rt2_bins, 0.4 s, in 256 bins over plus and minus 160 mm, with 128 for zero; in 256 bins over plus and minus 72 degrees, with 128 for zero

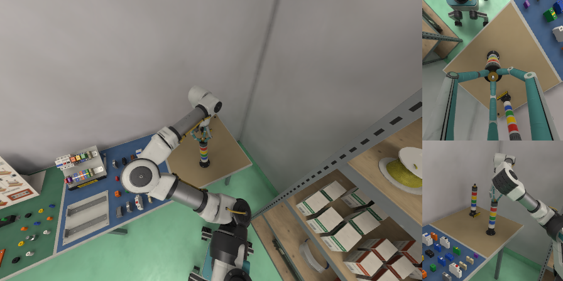R 312 -544 295, -1 0 -100, 87 -49 -1, 19, tips 0 -15 198, 15 8 198, -13 9 198. Base. Head -74 53. Camera 130 -78 948, 17 -58 -80, -96 -28 0

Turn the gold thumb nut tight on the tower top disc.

0 128 128 127 128 128 91 211 128 132 126 122 126 124 131 124 125 128 128 128 128 128
